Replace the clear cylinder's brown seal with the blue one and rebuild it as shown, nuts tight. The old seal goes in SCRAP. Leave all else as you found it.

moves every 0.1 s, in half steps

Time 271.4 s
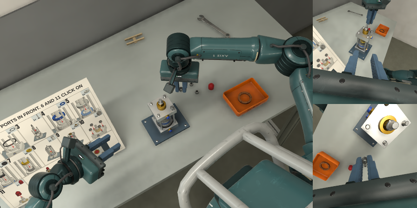C561 R496717379500600500400500505012e572670371 L450699330559547566575501433030e405682220

R431440469500394500500
R429448468500396500500
R427458469500396500500
R427488469502396499500
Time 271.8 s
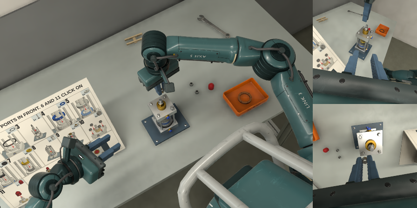C561 R483708374501600500418500443012e556666367 L450699330559547566575501433030e405682220

R432518471503398501500
R456542480501414502500
R481546492501436502500
R496530499500464500500
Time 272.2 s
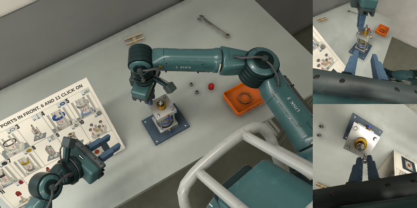C561 R474715369500600500469500405012e548670364 L450699330559547566575501433030e405682220

hold
R499500498500498500500
hold
R500500500
hold
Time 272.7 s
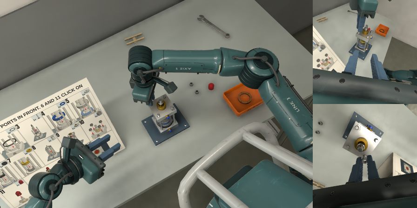C561 R473715369500600500472500404012e547671364 L450699330559547566575501433030e405682220

R500504500
R500506500
R501510502
R500510500e504498501
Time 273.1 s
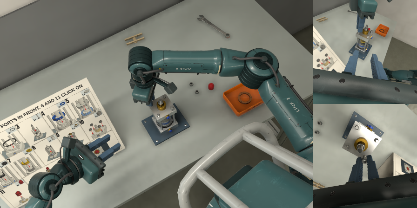C561 R473716369500600500472500404012e547671364 L450699330559547566575501433030e405682220

R500512500
R500510500
R500512500
R500510500
